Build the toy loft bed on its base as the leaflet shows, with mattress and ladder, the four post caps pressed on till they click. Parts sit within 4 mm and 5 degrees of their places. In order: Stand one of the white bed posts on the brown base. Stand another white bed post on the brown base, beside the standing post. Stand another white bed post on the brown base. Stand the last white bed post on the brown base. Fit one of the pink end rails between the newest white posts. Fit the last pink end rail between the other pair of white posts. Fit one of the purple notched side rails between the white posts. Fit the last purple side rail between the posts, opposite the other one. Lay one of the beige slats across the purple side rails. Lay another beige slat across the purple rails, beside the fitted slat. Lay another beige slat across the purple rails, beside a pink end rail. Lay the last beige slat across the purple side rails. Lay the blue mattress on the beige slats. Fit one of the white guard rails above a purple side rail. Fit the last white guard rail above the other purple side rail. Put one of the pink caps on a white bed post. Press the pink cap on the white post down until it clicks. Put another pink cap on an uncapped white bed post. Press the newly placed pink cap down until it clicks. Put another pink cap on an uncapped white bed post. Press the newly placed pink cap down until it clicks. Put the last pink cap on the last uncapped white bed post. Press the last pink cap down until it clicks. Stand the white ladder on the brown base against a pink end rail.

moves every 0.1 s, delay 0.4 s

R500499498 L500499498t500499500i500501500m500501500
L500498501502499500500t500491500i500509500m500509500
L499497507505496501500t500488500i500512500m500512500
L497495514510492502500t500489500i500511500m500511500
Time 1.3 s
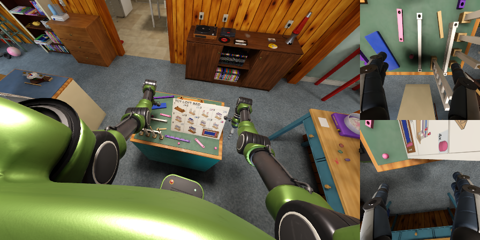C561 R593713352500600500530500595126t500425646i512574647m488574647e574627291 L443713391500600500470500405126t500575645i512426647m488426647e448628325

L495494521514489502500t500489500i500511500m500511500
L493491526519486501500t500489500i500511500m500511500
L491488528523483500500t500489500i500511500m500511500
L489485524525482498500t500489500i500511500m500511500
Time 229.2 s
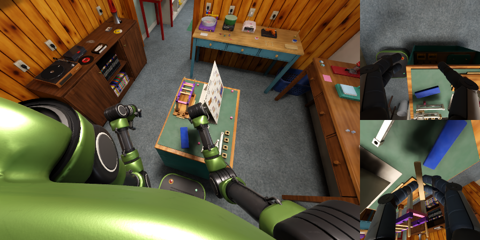C561 R523688358479596517418492443008t500488644i512513646m488514646e545649258 L427678349496600504537498593075t500547646i512455647m488454647e452654255

R501527499e500527500 L501526498e500527500
R501526499e500527500 L500525499e500527501
R501522499e500526501 L500522499e499527502
R500515499e499522501 L500515499e499523503
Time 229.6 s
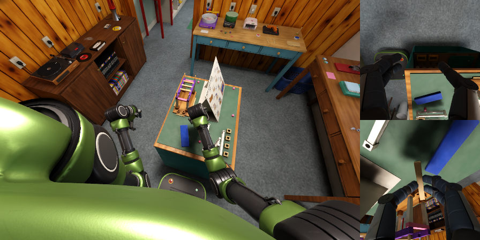C561 R523689358479596517418492443008t500488644i512513646m488514646e545650258 L427680349496600504537498593075t500547646i512455647m488454647e452655254

R500507499
hold
hold
hold
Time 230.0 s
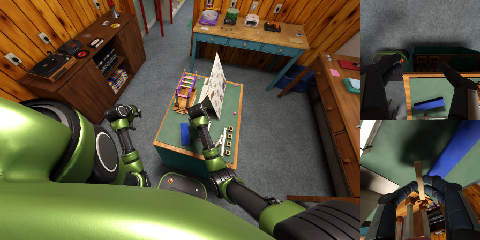C561 R523689358479596517418492443008t500488644i512513646m488514646e546649258 L427679349496600504537498593075t500547646i512455647m488454647e452654254

R501492497502497498500
R501482495504493497500
R500468493507487494500
R499457494508483493500
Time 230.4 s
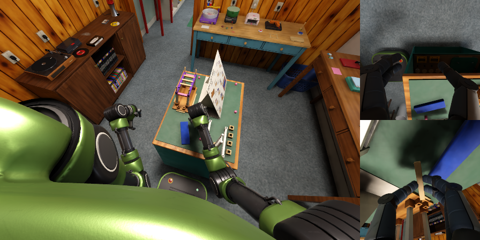C561 R523688358479596517418492443008t500488644i512513646m488514646e545649258 L427678349496600504537498593075t500547646i512455647m488454647e452654255

R498448499509480491500
R496444506509479490500
R493443518508480489500
R490444529506482490500
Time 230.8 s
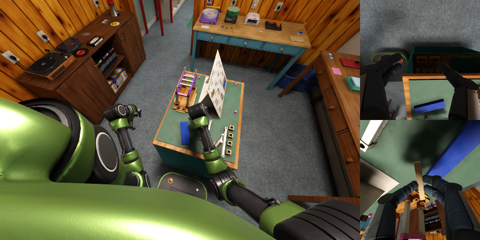C561 R523681357482596520423499436008t500488644i512513646m488514646e546649256 L427678349496600504537498593075t500547646i512455647m488454647e452654255

R488449541503486491500
R486456549501490493500
R485463556499494494500
R484468559498496495500
